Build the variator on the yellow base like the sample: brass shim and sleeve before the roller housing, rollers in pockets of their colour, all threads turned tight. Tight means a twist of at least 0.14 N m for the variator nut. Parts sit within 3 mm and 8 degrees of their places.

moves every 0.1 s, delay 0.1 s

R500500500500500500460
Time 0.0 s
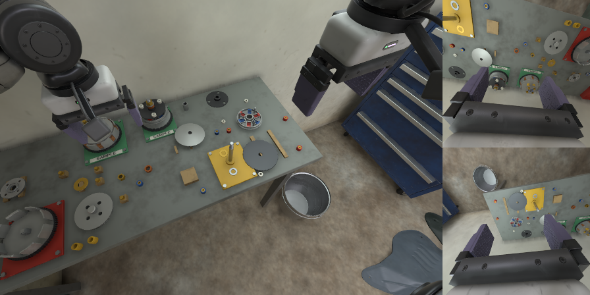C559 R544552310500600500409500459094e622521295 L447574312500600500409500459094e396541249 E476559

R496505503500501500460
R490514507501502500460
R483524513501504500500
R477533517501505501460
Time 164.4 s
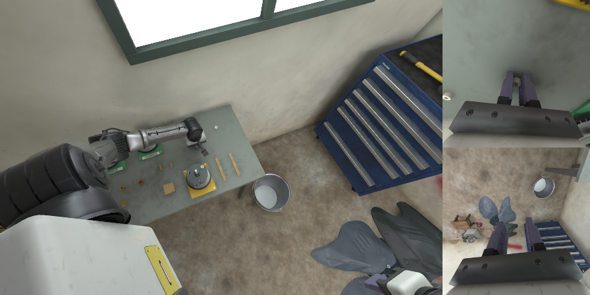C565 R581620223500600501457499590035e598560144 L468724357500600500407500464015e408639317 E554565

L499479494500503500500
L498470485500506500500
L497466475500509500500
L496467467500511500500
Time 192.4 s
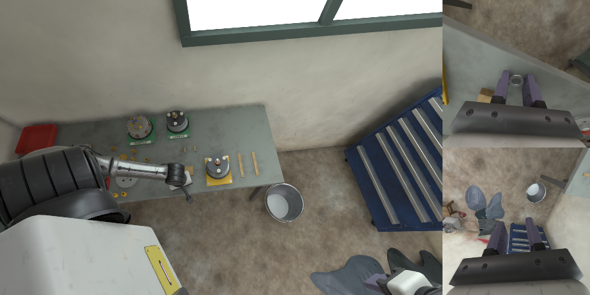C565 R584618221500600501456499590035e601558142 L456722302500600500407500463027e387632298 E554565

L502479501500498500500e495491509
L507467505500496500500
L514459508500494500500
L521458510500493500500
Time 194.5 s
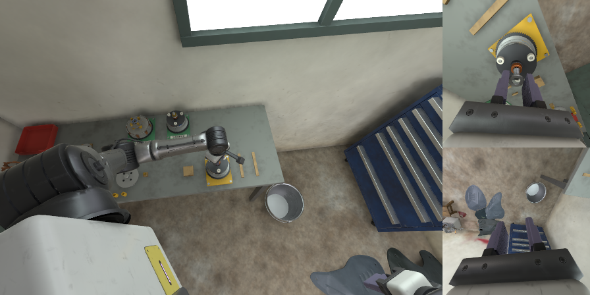C565 R584618221500600501456499590035e601559142 L498690324500600500437500422027e418644308 E554565

L500508500
L500513500
L500516500
L500515500
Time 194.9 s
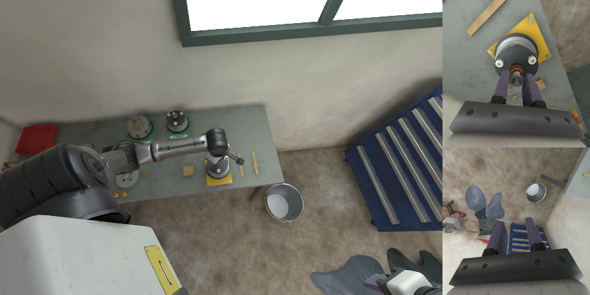C565 R584618221500600501456499590035e601559142 L498694324500600500437500422027e418644307 E554565

L499511500
L499506500
hold
hold
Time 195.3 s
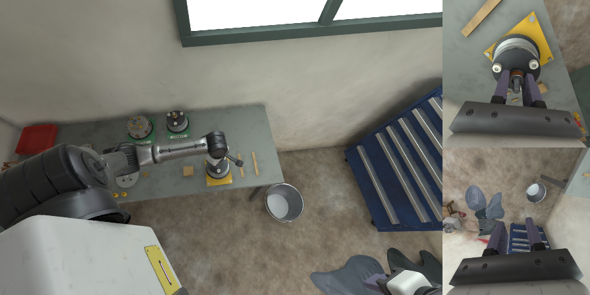C565 R584618221500600501456499590035e601559142 L498698324500600500437500422027e418645305 E554565

hold
hold
L501500500500499500510
L501500500500499500508
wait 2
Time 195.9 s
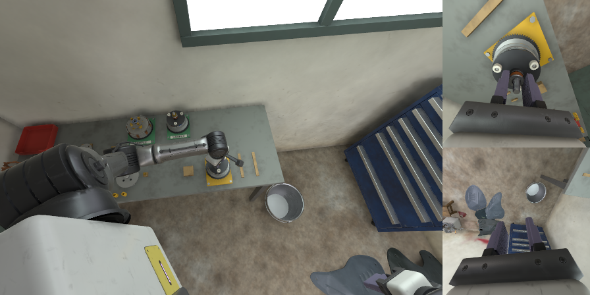C565 R584618221500600501456499590035e601559142 L498699324500600500438500421027e418645305 E554565

hold
hold
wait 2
L498489500500499500495
L496477500500498500500
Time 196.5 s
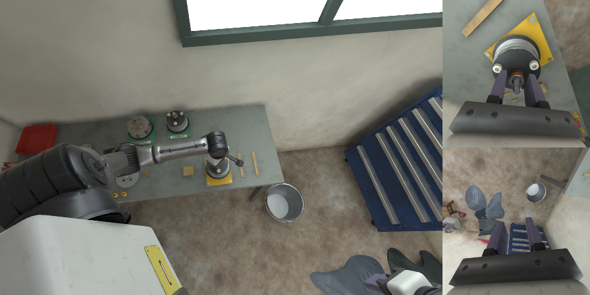C565 R584618221500600501456499590035e601559142 L498699324500600500438500421035e419645305 E554565

L487468502500495501500e487492508
L477464504500492501500
L465471505500489502500
L456483506500486502500
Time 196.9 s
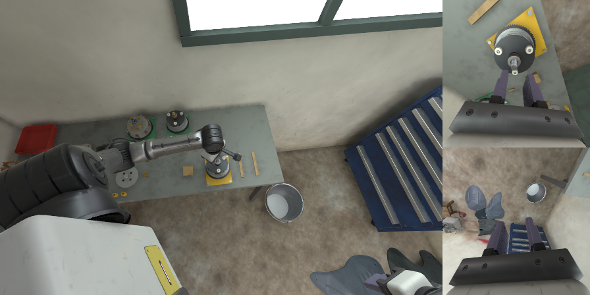C565 R584618222500600501456499590035e601559142 L492685325500600500444500417030e412642308 E554565

L451495506500485502500
L449503507500485502500
L449510507501486503500
L451513506501486503500
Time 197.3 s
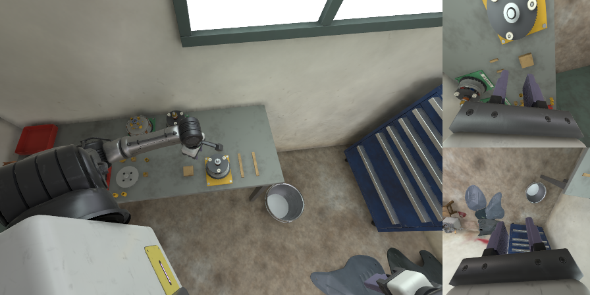C565 R584618221500600501456499590035e601558142 L472682328497600500464499407030e395636303 E554565

L452516506500486502500e469484481
L453519507500487502500
L453521507501487502500
L455522505501487502500
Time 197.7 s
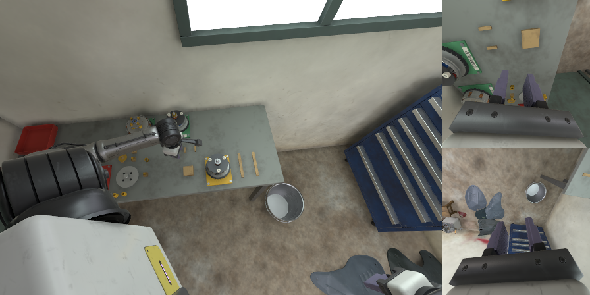C565 R584618222500600501456499590035e601558142 L450688331494600499484498401030e382629294 E554565

L455523505500487502500
L456524506500487502500e489494482
L456526506501487502500e491495485
L458527506501487502500
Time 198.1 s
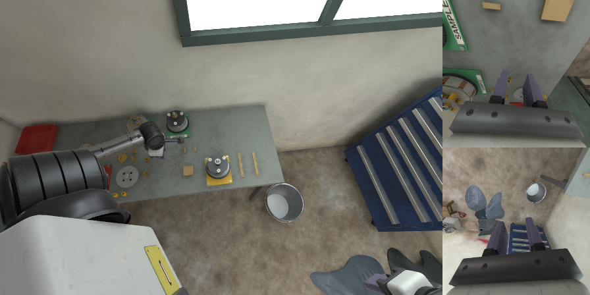C565 R584618221500600501456499590035e601558142 L430699333491600498504498400030e375626285 E554565

L462526505501488502500
L468525504501490502500
L478520503500492501500
L488513502500495501500
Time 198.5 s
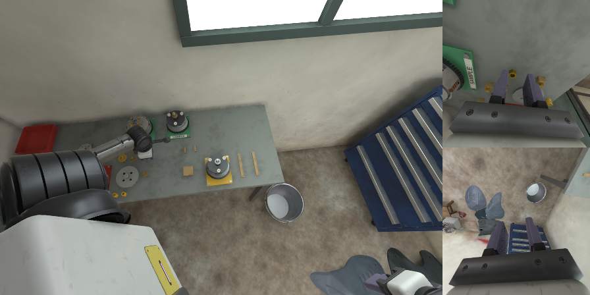C565 R584618221500600501456499590035e601558142 L413710335489599497522500402030e374627280 E554565

L496506501
L500502500501499500500
hold
L500499500500500500500
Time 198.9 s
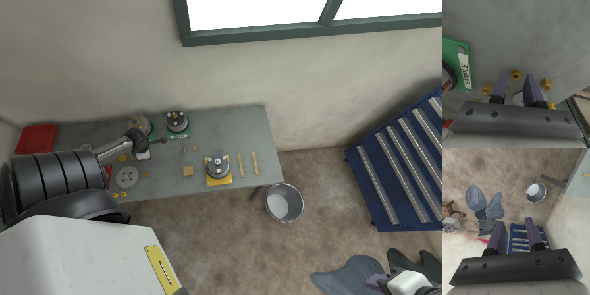C565 R584618221500600501456499590035e601558142 L410714336488599497527500404030e375628279 E554565

L500501500
L500509500
L501517500
L501517500
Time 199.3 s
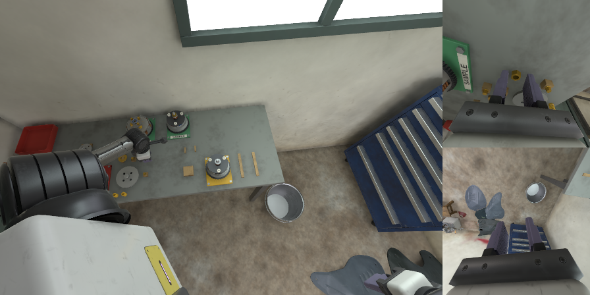C565 R584618221500600501456499590035e601558142 L410716336488599497527500404030e376629279 E554565

L501512500500499500500
L500506500
L500502499
hold
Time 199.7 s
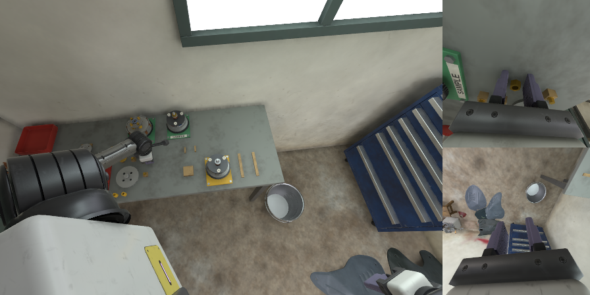C565 R584618221500600501456499590035e601558142 L411721336488599497528500404030e379632279 E554565

L500500500500500500483
hold
hold
hold
hold
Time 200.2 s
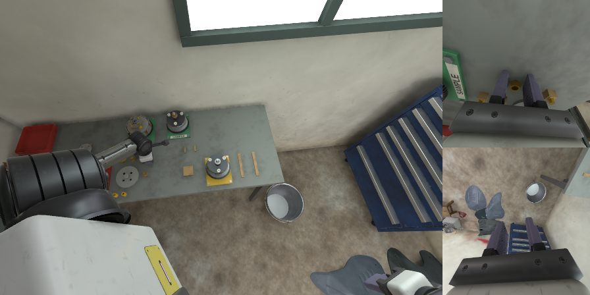C565 R584618221500600501456499590035e601558142 L411721336488599497528500404027e379632279 E554565

hold
hold
L500500500500500500494
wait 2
L504494499500504500500e496495504
L510487498500508500500
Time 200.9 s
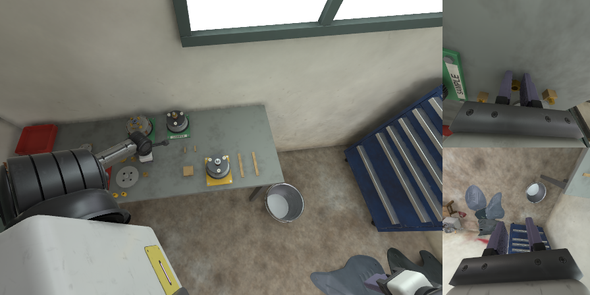C565 R584618221500600501456499590035e601558142 L411721336488599497528500404018e379632279 E554565

L520481497500512500500
L530479495500516500500
L536479494499518500500
L538479494499518500500
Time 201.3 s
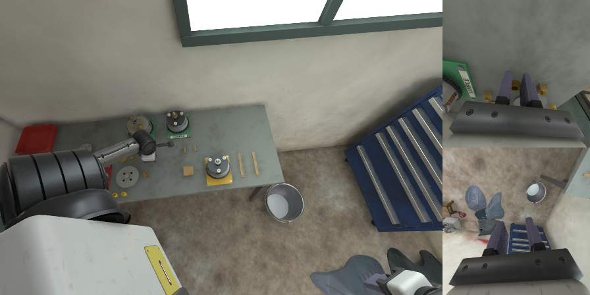C565 R584618221500600501456499590035e601559142 L419714334488599499510500401018e377629281 E554565

L539479494500518500500e505499518
L540481493500518500500e507500519
L541481494500518500500e511503519
L541482494500518500500e513505520
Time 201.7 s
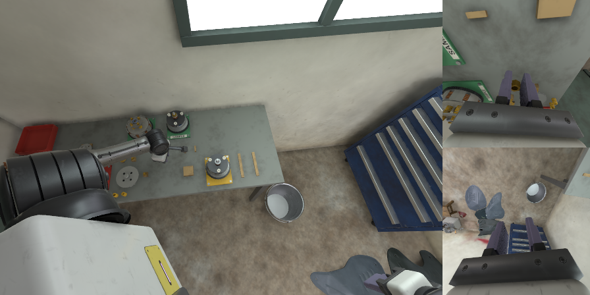C565 R584618221500600501456499590035e601558142 L436705331488599502482500402018e379629288 E554565

L541482493499518500500
L541483493499518500500
L541483493500518499500
L541484493500518499500
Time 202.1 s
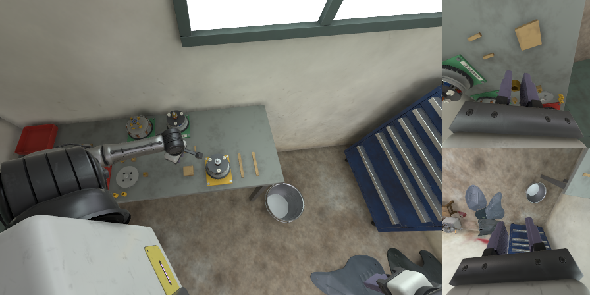C565 R584618221500600501456499590035e601558142 L454697328489599505456500410018e386631297 E554565

L541485493500518500500
L541486494500517500500
L541487494500517500500
L540489493499518500500
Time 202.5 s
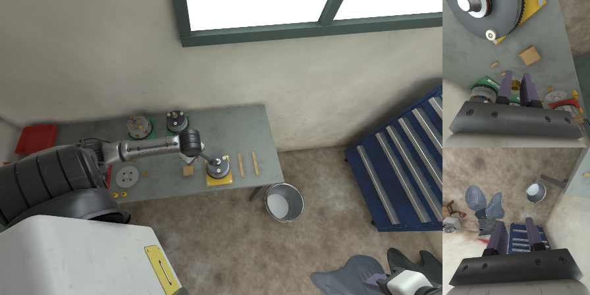C565 R584618221500600501456500590035e601558142 L473690325491599508433500426018e397636305 E554565

L539491493499518500500e532507515
L538494493500518500500
L534498494500517500500
L529502495500515500500
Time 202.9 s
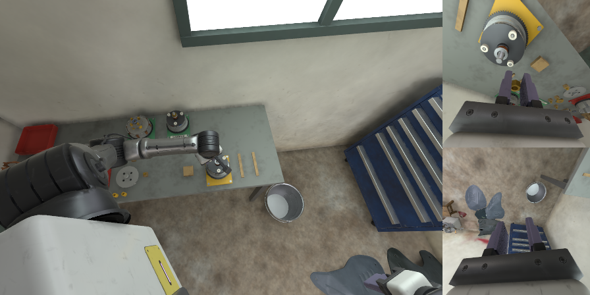C565 R584618222500600501456499590035e601559142 L490686322493599510415500447018e412640311 E554565

L519506497500511500500
L509509499500507499500
L502506500
L500502500500501500500
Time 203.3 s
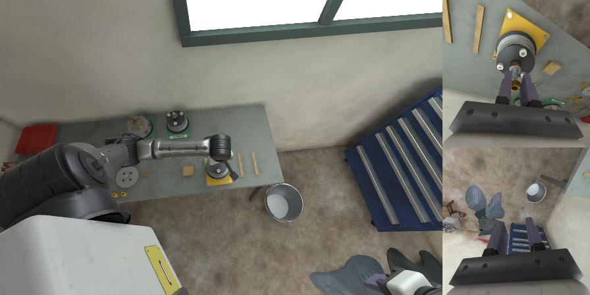C565 R584618221500600501456500590035e601559142 L499688321495599511407500462018e419642312 E554565

hold
hold
L500503500
L500507499
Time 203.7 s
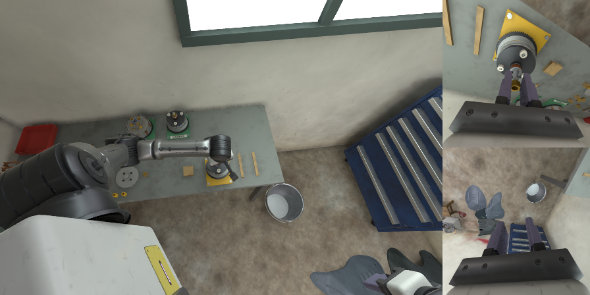C565 R584618221500600501456499590035e601559142 L499689321495599511407500463018e419642312 E554565

L500509499
L500510499499500499500
L500510500
L500509500500500500500
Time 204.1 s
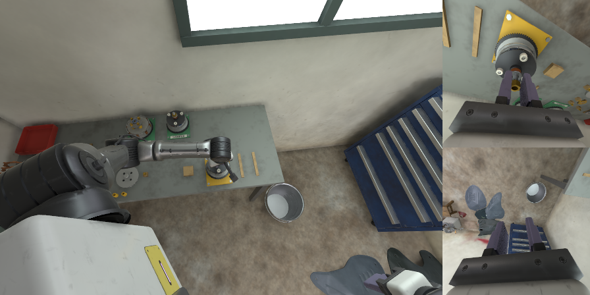C565 R584618221500600501456499590035e601559142 L499693321496599511407500463018e419642311 E554565

L500505500
hold
hold
L500501500500500500510
L500501500500500500507
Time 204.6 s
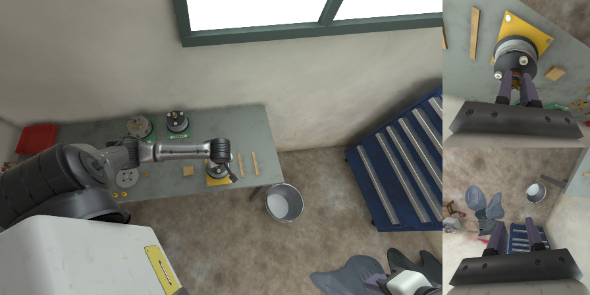C565 R584618221500600501456499590035e601559142 L499695321496599511407500463018e419643310 E554565

hold
hold
L499500502498500499500
L498501506495500497500
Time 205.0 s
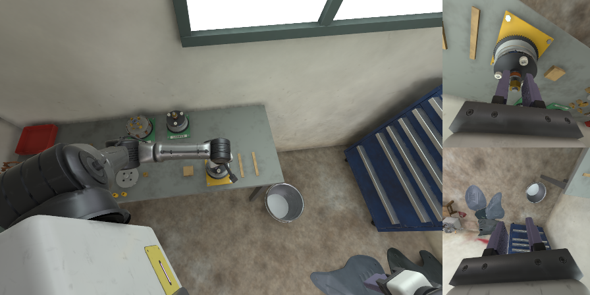C565 R584618221500600501456499590035e601559142 L499695321496599510407500463025e420643310 E554565

L497501508493500497500
L498501507493500497500
L499501504495500498500
hold
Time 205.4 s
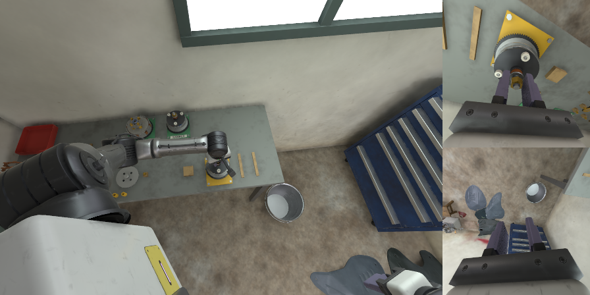C565 R584618221500600501456499590035e601559142 L498696324500600501407500463025e417642311 E554565

hold
hold
L500500500500500500488
hold
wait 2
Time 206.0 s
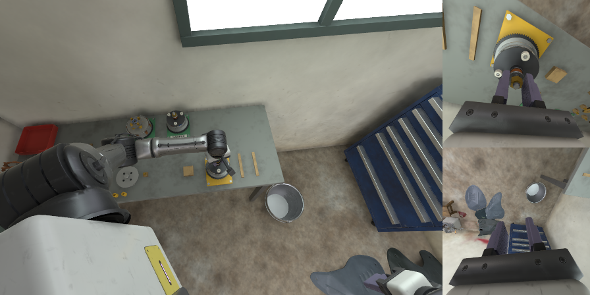C565 R584618221500600501456499590035e601559142 L498696324500600500407500463025e417641312 E554565

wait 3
L501500501500500500494
hold
hold
L501500500500523500500
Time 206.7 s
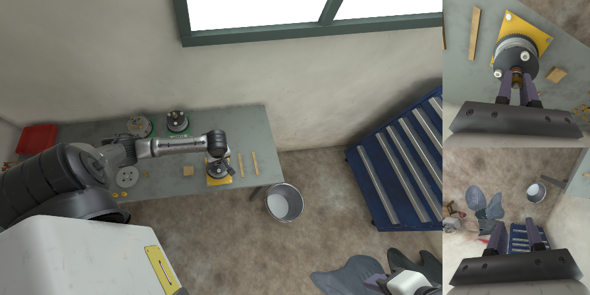C565 R584618221500600501456499590035e601559142 L498696324500600500407500463018e417641312 E554565

L501500501500545500500
L501500501500553500500e500480528
L501500501500554500500
L501500501500554500500
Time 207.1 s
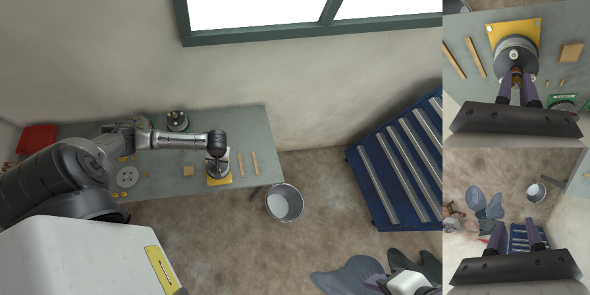C565 R584618221500600501456499590035e601559142 L497696324500600500403500526018e417636320 E554565

L501500501500553500500
L501500501500554500500
L502500501500554500500
L502500501500554500500
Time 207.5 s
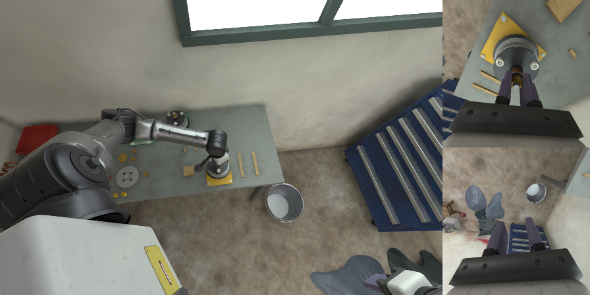C565 R584618221500600501456499590035e601558142 L497696324500600500452500588018e419628328 E554565

L502500501500554499500
L502500501500554499500
L502500501500554500500
L502500500500554500500
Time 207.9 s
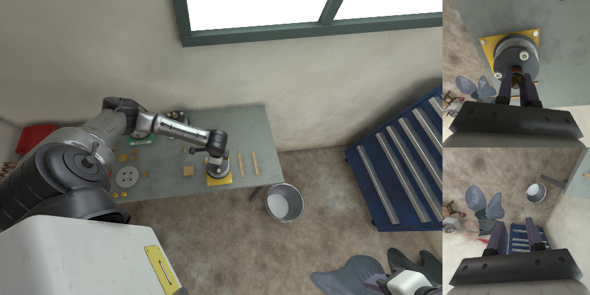C565 R584618221500600501456499590035e601558142 L497696324500600500531500595018e421623334 E554565

L502500500500554500500
L502500500500554500500
L502500500500554500500
L502500500500554500500
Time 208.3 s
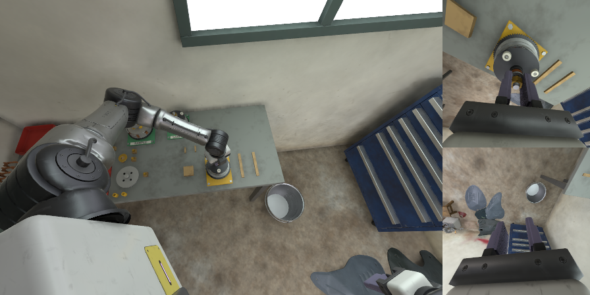C565 R584618221500600501456499590035e601558142 L497696324499600500590500543018e424618339 E554565

L502500500500554500500
L502500500500554500500
L502500499500554500500
L502500499500554500500
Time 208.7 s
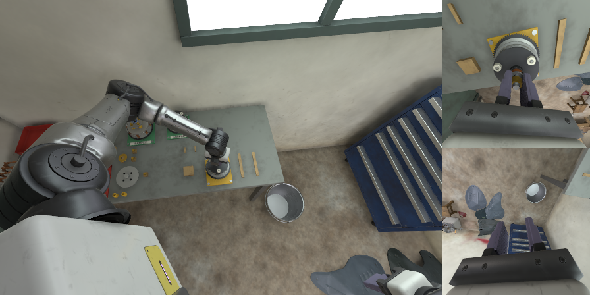C565 R584618221500600501456499590035e601558142 L498696324500600500593500463018e427614342 E554565

L501500499500554500500
L501500499500553500500
L501500499500550500500
L501500499500531500500
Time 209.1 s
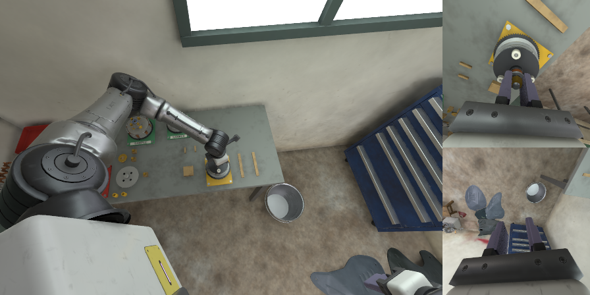C565 R584618221500600501456499590035e601558142 L498696324500600500538500407018e429610345 E554565

L501500500500511500500
hold
hold
L501500500500500500510
L501500500500500500507
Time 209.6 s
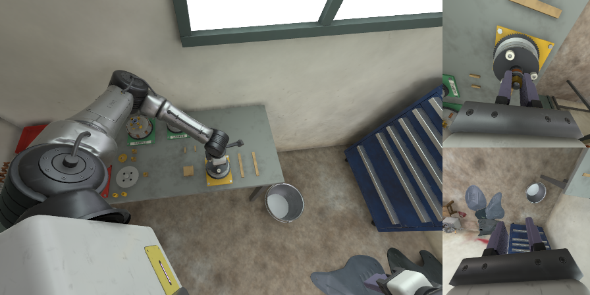C565 R584618221500600501456499590035e601558142 L498696324500600500520500402018e430609346 E554565

hold
hold
L499500500500496500500
L500500500500477500500
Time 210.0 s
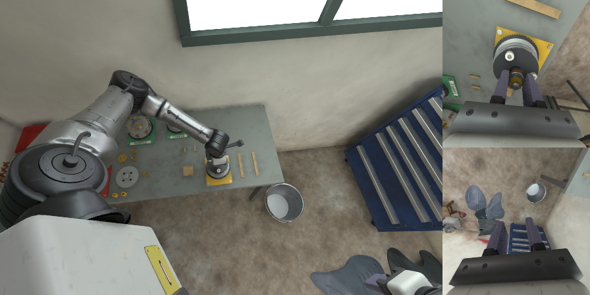C565 R584618221500600501456499590035e601558142 L498696324500600500520500402028e430609346 E554565

L500500500500458500500
L500500499500449500500
L499500499500447500500
L500500500500447500500
